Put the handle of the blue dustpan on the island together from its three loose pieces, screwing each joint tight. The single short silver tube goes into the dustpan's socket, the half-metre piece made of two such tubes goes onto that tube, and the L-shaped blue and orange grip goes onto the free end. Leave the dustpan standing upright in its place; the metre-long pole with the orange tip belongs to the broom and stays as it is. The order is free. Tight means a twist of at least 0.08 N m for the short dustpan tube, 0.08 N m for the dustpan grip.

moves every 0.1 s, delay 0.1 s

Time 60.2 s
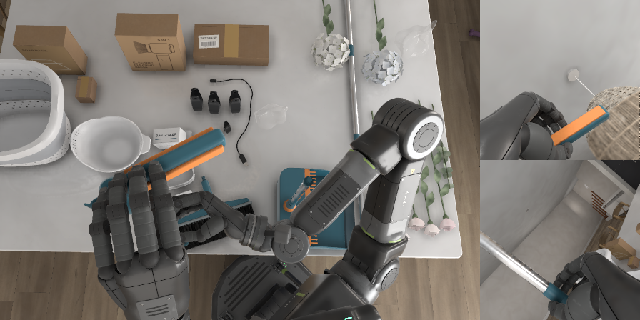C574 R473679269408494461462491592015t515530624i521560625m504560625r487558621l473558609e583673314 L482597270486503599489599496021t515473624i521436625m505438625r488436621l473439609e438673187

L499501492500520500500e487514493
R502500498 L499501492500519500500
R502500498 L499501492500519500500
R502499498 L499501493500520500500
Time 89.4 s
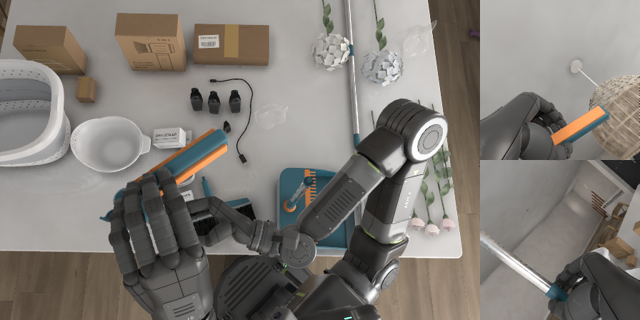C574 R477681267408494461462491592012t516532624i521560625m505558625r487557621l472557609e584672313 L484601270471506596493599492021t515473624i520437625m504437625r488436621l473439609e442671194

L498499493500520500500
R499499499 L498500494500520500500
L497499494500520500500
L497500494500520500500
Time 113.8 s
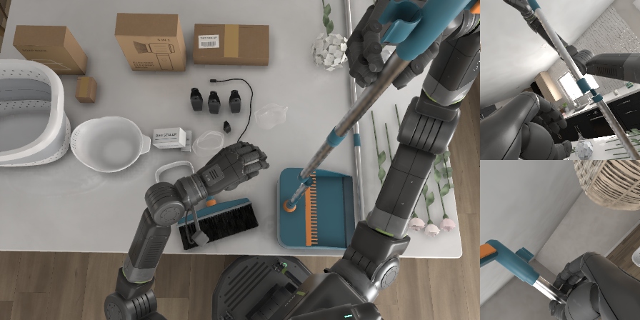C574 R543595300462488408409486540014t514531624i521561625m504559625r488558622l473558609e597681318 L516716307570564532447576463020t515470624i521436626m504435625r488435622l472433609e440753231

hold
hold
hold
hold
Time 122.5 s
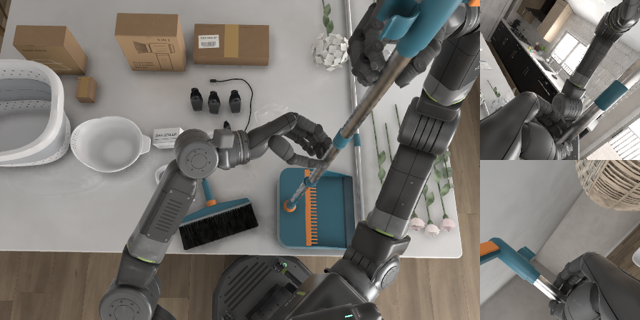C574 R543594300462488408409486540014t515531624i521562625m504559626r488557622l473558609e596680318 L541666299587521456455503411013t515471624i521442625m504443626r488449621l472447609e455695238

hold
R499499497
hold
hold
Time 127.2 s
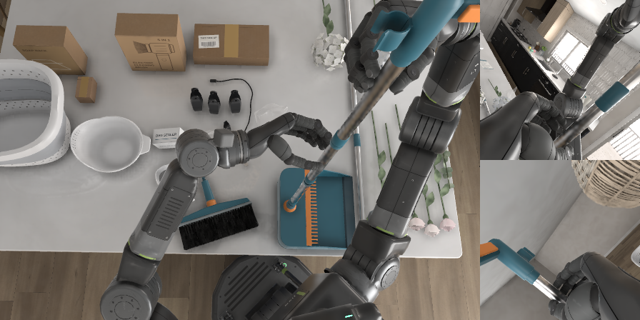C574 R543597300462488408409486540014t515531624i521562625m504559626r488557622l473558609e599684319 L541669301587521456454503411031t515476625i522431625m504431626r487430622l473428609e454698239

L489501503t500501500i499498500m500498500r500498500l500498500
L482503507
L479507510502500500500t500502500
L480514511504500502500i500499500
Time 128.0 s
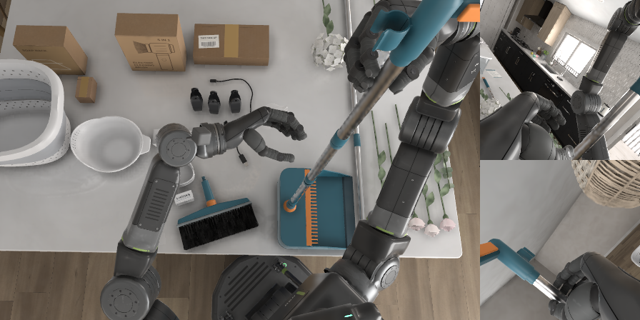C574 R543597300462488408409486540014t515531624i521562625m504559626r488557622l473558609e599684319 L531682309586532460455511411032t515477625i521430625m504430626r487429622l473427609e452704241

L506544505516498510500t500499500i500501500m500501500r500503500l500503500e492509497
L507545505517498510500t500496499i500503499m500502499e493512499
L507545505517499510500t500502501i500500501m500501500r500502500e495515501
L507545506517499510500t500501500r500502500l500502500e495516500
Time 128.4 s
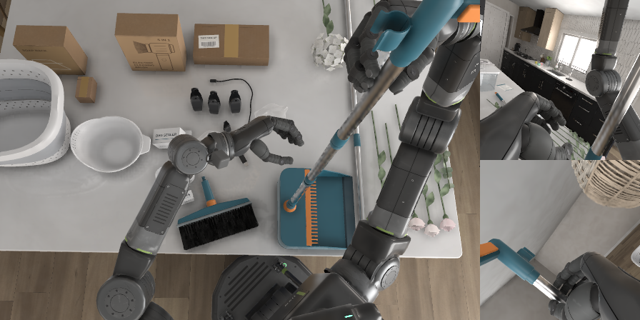C574 R543597300462488408409486540014t515531624i521562625m504559626r488557622l473558609e599684319 L533702312581552472454525415026t515473624i521432625m504431625r487432622l473430609e449709240

L507545506516498510500t500496499i500501500m500501500r500503500l500503500e496520502
L507544505516498510500t500497500i500504500m500504500e496526502
L507544505516498510500i500503499m500501500r500503500l500503500e498524503
L507544505516499509500t500502501i500501500m500501500e498519501
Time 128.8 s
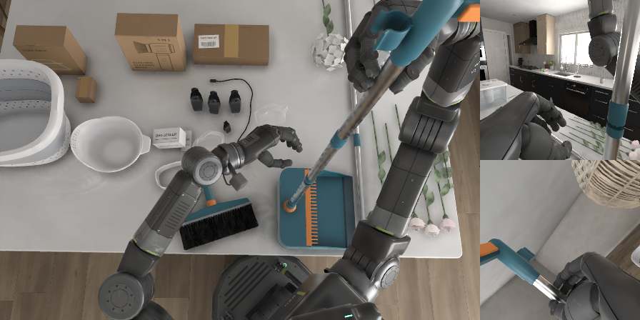C574 R543597300462488408409486540014t515531624i521562625m504559626r488557622l473558609e599684319 L536723316573568488452538421022t515471624i521434625m504434625r487435622l473433609e447718240

L507546505517499509500t500497500i500504500m500504500r500503500l500503500
L507545505517498510500t500497499i500502500m500501500
L507546505516498510500t500499500i500501500m500501500r500502500
L507546504516498510500t500497500i500503500m500504500r500502500l500502500e502513502
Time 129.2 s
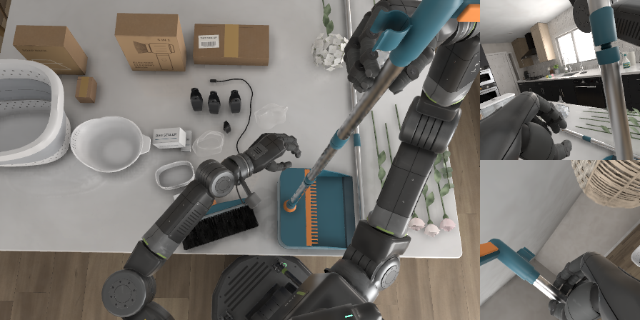C574 R543597300462488408409486540014t515531624i521562625m504559626r488557622l473558609e599684320 L539743320562578508447549431017t515469624i521437625m504436625r487438622l473436609e446726240

L508545504516499509500t500498500i500502500m500501500r500502500l500503500e503512502
L507543504514499508500t500500501i500501500m500501500l500502500
L507540503511499507500t500499500i500501500m500501500r500502500l500502500e506515504
L507536501508499505500t500497499i500502499e507521504
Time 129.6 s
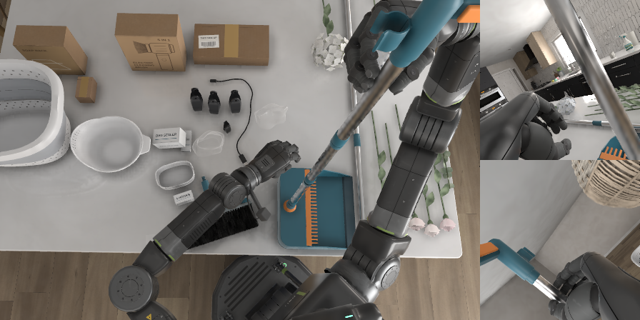C574 R543597300462488408409486540014t515531624i521562625m504559626r488557622l473558609e599684320 L541763323552581526441556442015t515468624i521439625m504437625r487440622l473438609e447732241

L506531500505499503500t500498500i500501500e507527502
L506527499t500499500e507529500
L506525498t500495499i500502500m500501500e508530499
L505522498t500499500i500502500m500503500e508528498
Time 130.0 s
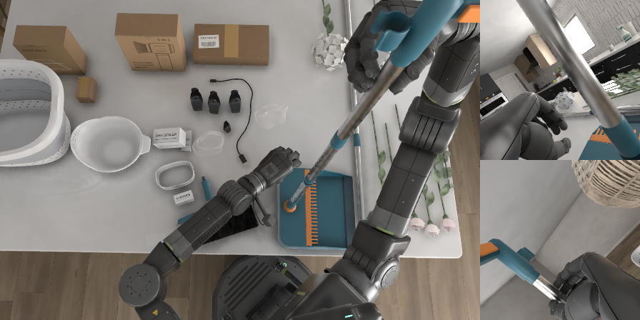C574 R543597300462488408409486540014t515531624i521562625m504559626r488557622l473558609e599684319 L544777324548582532440557445012t515466624i521440625m504439625r487441622l473439609e449743242

L504516499t500496499m500501499e507523498
L502511499t500502501m500501500e505516498
L501506498t500499500i500501500e504511499
Lt501494498i500504499m500502500e502505499
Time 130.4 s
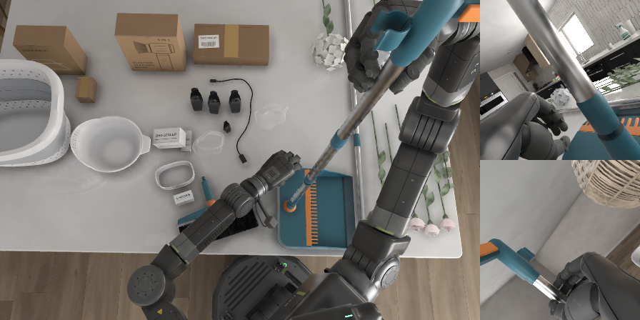C574 R543597300462488408409486540014t515531624i521562625m504559626r488557622l473558609e599684319 L546784323548582532440557445008t515464624i521442625m504441625r487441622l473439609e452753241

Lt500500501i501500500m499500500
Lt500503501m499500500
Li500498501
hold
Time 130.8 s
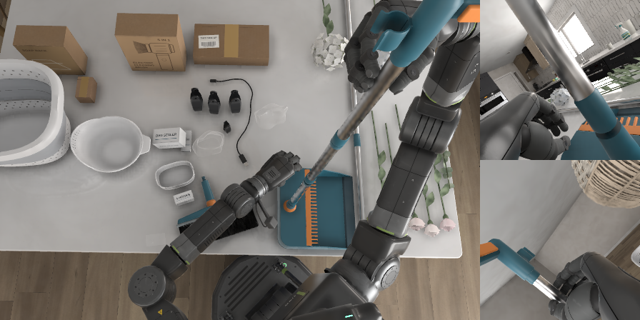C574 R543597300462488408409486540014t515531624i521562625m504559626r488557622l473558609e599684319 L546784323548582532440557445007t515464624i521442625m504441625r487441622l473439609e452755240

hold
L499499500
hold
hold
hold
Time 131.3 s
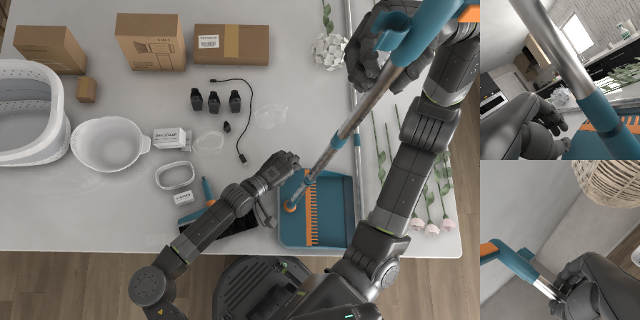C574 R543597300462488408409486540014t515531624i521562625m504559626r488557622l473558609e599684319 L546784324548582532440557445009t515465624i521442626m503441625r487441622l473439609e452755240

hold
L500501499
L500503499
L500504499
L500504499
L500504498
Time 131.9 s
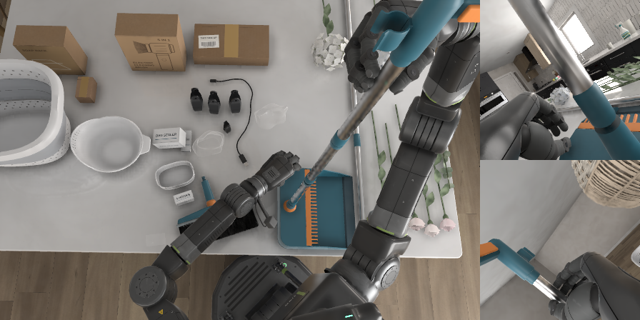C574 R543597300462488408409486540014t515531624i521562625m504559626r488557622l473558609e599684319 L546785324548582532440557445009t515465624i521442626m503441625r487441622l473439609e453756240

L500504498
L499504499
L500504499
L500505499t499503501
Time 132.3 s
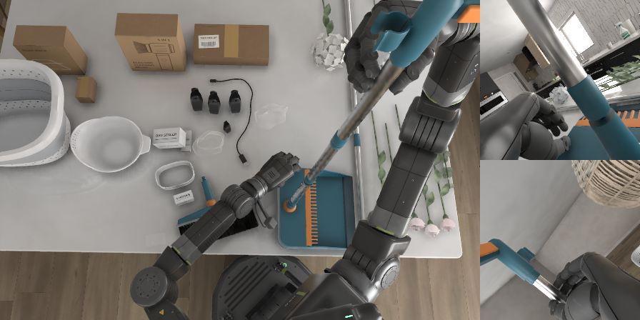C574 R543597300462488408409486540014t515531624i521562625m504559626r488557622l473558609e599684319 L546787324549581532440558445006t516462624i521442626m503441625r487441622l473439609e453758240

L500506499
L500507499t498506502
L500508499t498508502
L500498500500500500500t498511503
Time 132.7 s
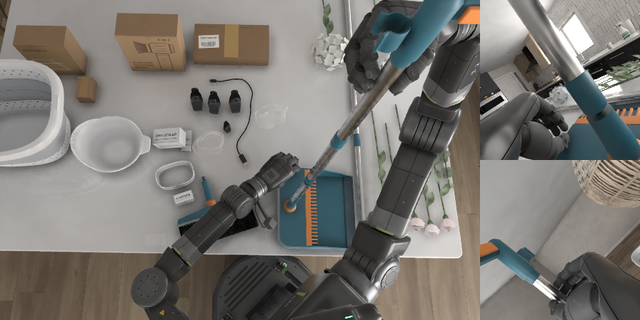C574 R543597300462488408409486540014t515531624i521562625m504559626r488557622l473558609e599684320 L546788323549581532440558445002t516458623i521442626m503441625r487441622l473439609e454759239

Lt497513503
Lt497513503
Lt498511502
L499502498
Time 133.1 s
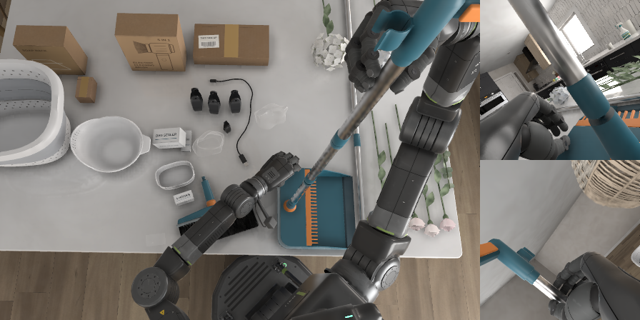C574 R543597300462488408409485540014t515531624i521562625m504559626r488557622l473558609e599684319 L546787324549581532440558445006t515462624i521442626m503441625r487441622l473439609e454758240

Lt498511502
R499499498500502500500t500517494i500495498m501492496r499497499
R500499497500506500500t500520493i500493498m501491496r499496498 Lt498511503
R501499496500511500500t500522492i500491498m501489496 Lt498512503
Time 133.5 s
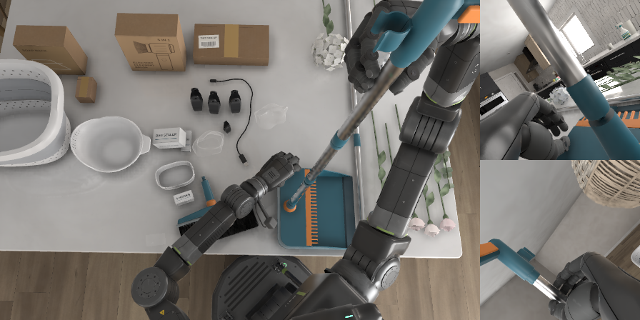C574 R543597300461488409410485541014t515531624i521562625m504559626r488557622l473558609e599684319 L546787324549581532440558445007t515463624i521442626m503441625r487441622l473439609e454758239

R502499496500516500500l499499500
R502499495500518500500r501497499 L499503499
R502499495500519500500 Lt499513502
R501499495500519499500m500490495
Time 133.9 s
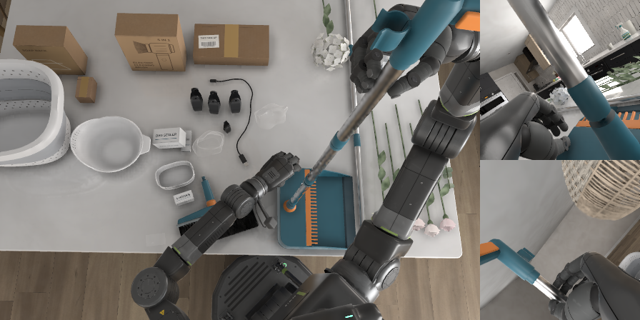C574 R543597299443488419420485559013t515532624i521561625m504558626r487557622l472557609e607685317 L546787324549581532440558445007t515463625i521442626m503441625r487441622l473439609e453758239

R501499496500519499500
R501499496500519500500e514499491
R501499496500519500500e512498491 Lt498513502
R501499496500519500500e512496490
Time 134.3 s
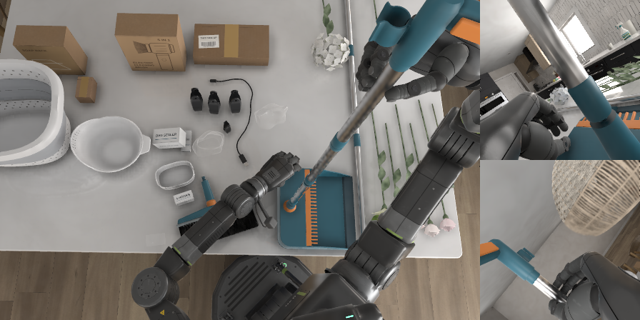C574 R544597299422488438440485579013t515532624i521562625m503558626r487557622l472557609e614684313 L546787324549581532440558445007t515464624i521442626m503441625r487441622l473439609e454758239

R500499495500519500500e511495488
R500499495500519500500e509493488 Lt499513502
R500499495500519499500e507492487 Lt499513502
R499499495500519499500e506490487 Lt499514502
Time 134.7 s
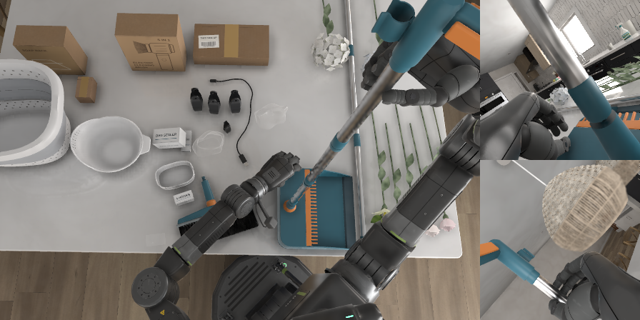C574 R544598298408487462464485592013t515532624i521562625m503558626r487557622l472557609e618682308 L546787324549581532440558445008t515464624i521442626m503441625r487441622l473439609e453758239

R499499495500519500500e504490487
R499499496500519500500
R499499496500520500500
R498499495500519500500
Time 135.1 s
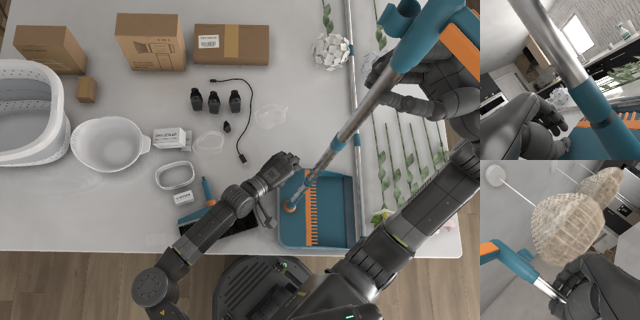C574 R544598298401488490492485599013t515532624i521562625m503558626r487557622l472557609e620677302 L546786324549581532440558445008t515465624i521442626m503441625r487441622l473439609e454758239

R498499495500519500500
R498499496499519500500
R497499495499519500500e494484483
R497499495500519499500e492484483
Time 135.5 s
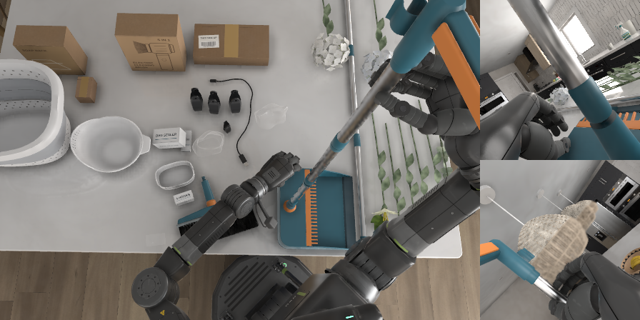C574 R544598297403487518520485597013t515532624i521562625m503558626r487557622l472557609e620671294 L546786324549581532440558445009t515465624i521442626m503441625r487441622l473439609e454758240

R497499496500519499500e492484482
R497499496500519500500
R496499496500519500500 Lt499513503
R496499496500518500500
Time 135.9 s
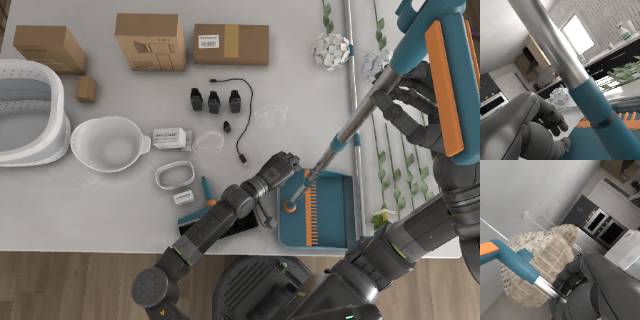C574 R544598297411488545546485587013t515532624i521562625m503558626r487557622l472557609e617664287 L546786324549581532440558445009t515465624i521442626m503441625r487441622l473439609e454758240

R497499497500515500500
R498499498500511500500
R498499499500506500500
Rt500521493i500491497m501489495
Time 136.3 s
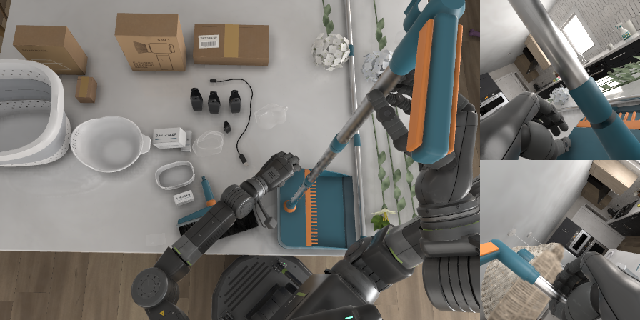C574 R544598296424487563565485575013t515532624i521562625m503559626r487557622l472557609e613659279 L546786324549581532440558445008t515464625i521442626m503441625r487441622l473439609e454758240

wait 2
Lt499513502
hold
R497499501
R496499501 Lt499513501
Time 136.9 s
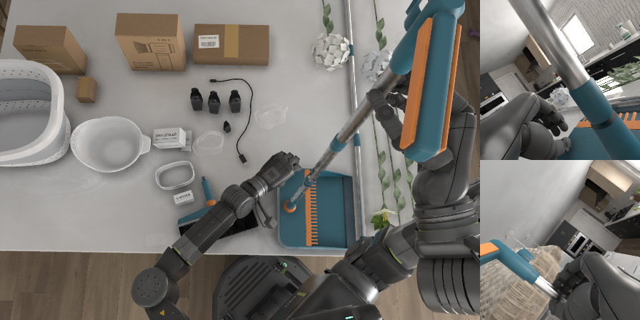C574 R544598297425487565566485574013t515532624i521561625m503558626r487557622l472557609e613659279 L546786324549581532440558445008t515465625i521442626m503441625r487441622l473439609e454758240

hold
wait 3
Rt500512496i500495498m501494497r500498499 Lt499512503
Rt500501500i500499500m500499500r500499500
Rt500499500i500501500m500501500r500501500l500501500 Lt499511503
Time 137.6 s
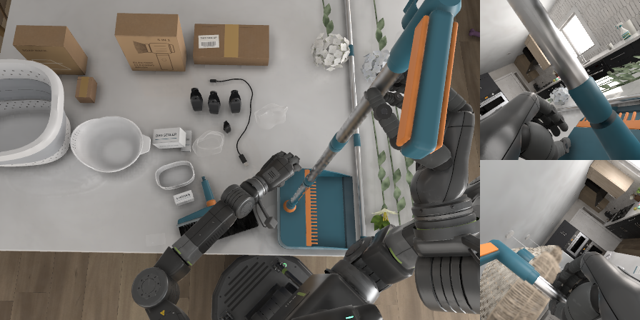C574 R543598297425487564566485574014t515531624i521562625m504559626r487557622l472557609e612658279 L546786324549581532440558445009t515465624i521442626m503441625r487441622l473439609e454758240

R498499500t500499500i500502500m500502500r500502500l500502500
Rt500499500i500502500m500502500r500503500l500503500
Rt500498500i500503500m500503500r500503500l500504500
Rt500495500i500505500m500508499r500509500l500507500
Rt500497500m500507499l500508500
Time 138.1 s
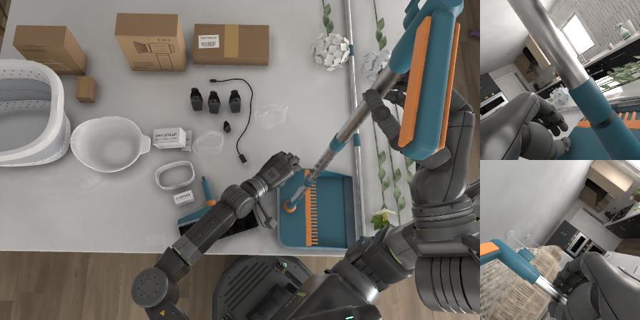C574 R543598297425487564566485574020t515528624i521565625m503562626r487561622l472561609e612658279 L546786324549581532440558445008t515464624i521442626m503441625r487441622l473439609e454758240

Ri500501500m500504499l500508500
hold
R499502500500496500500t500496500i500503500m500504500r501505500l500507500 Lt499511502
R500506501499487500500t500493500i500507500m500507500r501507500l500508500e510513519
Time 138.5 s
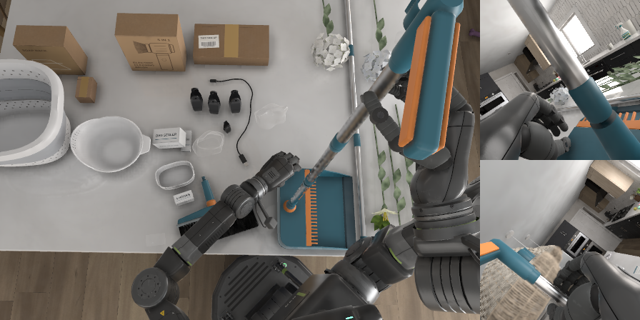C574 R543598297424487564565485574027t515526624i521567625m503568625r487568622l472570609e612658279 L546786324549581532440558445008t515464624i521442626m503441625r487441622l473439609e454758240

R500511504499478501500e517523531
R501516507499471501500e522533538
R500518506499466501500e522540541
R500518506499464500500e518543540
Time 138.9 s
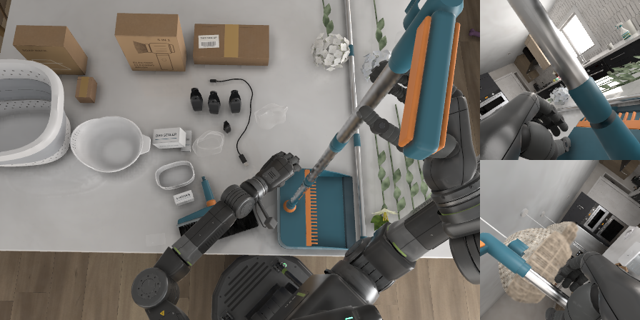C574 R543603298407487535536487592040t515519624i522574625m503574625r488575622l472577609e619667290 L546786324549581532440558445008t515464624i521442626m503441625r487441622l473439609e454758240

R498519506499464500500e515545537
R498519505499465500500e511545533
R497519505499464500500 Lt499511501
R496518505499464500500
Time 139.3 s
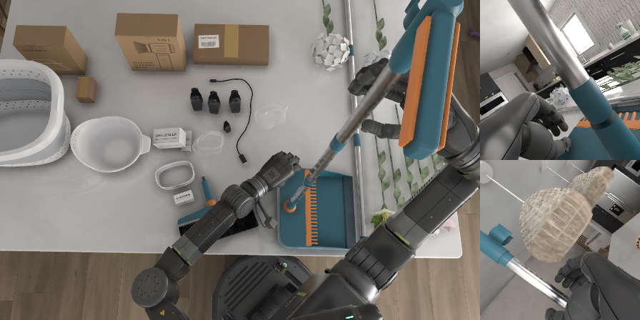C574 R543612298402487483485489598040t515519624i522574625m503575625r488575622l472577609e625686306 L546786324549581532440558445008t515465624i521442626m503441625r487441622l473439609e454758240

R496518505499464500500
R496518505499464500500
R495518505499464500500
R493518504499464499500
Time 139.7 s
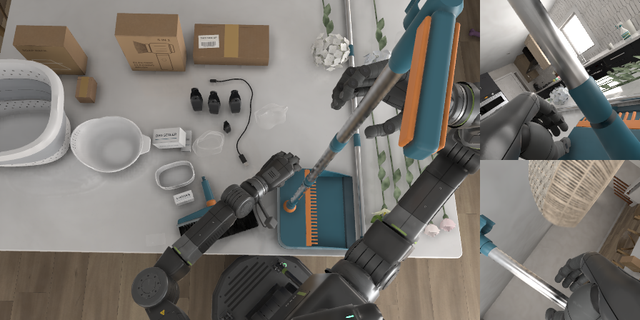C574 R543621299428485432432491573040t515519624i521574625m503575625r488575622l472577609e626703316 L546787324549581532440558445009t515465623i521442626m503441625r487441622l473439609e453758239

R493518504499464499500e483513517 Lt499510503
R493518502499464500500
R492519502499464499500 Lt499509503
R492518501500464499500
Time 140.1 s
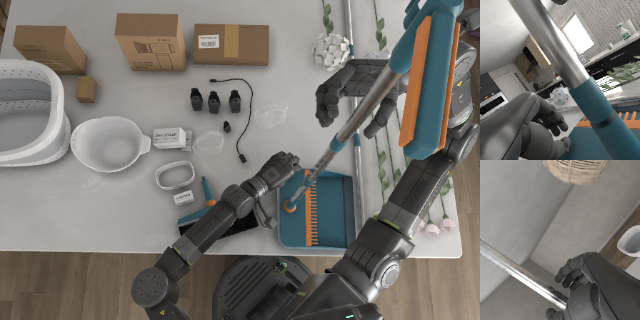C574 R543628299465484408407493536040t515519624i521574625m503575625r488575622l472577609e620706321 L546786324549581532440558445008t515464624i521442626m503441625r487441622l473439609e453758239

R492518500500463499500e472492511 Lt498510502
R492519499500463499500e472486508
R492518498500463499500t501503500i499499500m501499500r500498500l500498500e468484507
R492518498500464499500t501509499i499496500m501498500e465483506
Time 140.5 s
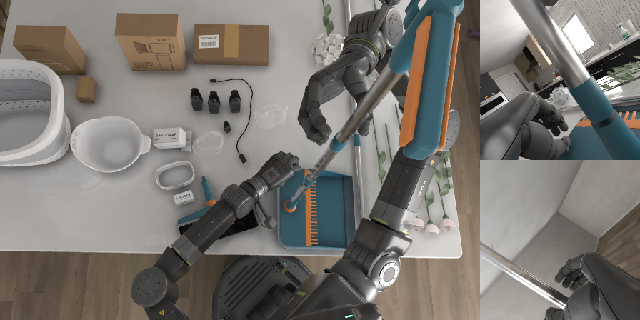C574 R542636299516484403401495484040t515519624i521574625m503575625r488575622l472577609e609703326 L546786324549581532440558445008t516464624i521442626m503441625r487441622l473439609e453758239

R493518497500466499500t500503500i500499500m500499500e465485505
R494514496500472499500t500508498i500496499m500497499
R496510497500480499500t500497501i500501500m500499500 Lt497511502
R498505498501490500500
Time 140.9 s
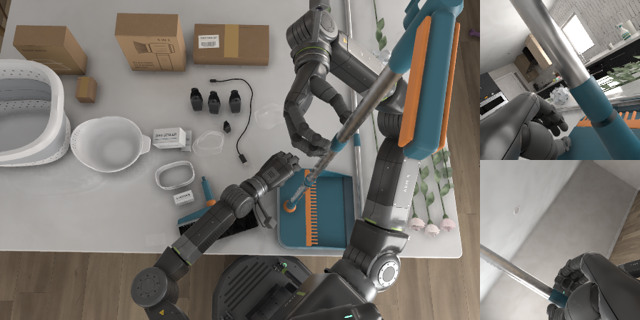C574 R541643300557482420418496443030t515526623i521571625m504572625r488573622l472575609e595698328 L546787324549581532440558445007t516464624i521442626m503441625r487441622l473439609e454758239

Rt500495501i500501501
hold
R500499498500500500500
R500499497t500502500i500498500r500498500l500498500 Lt497511501
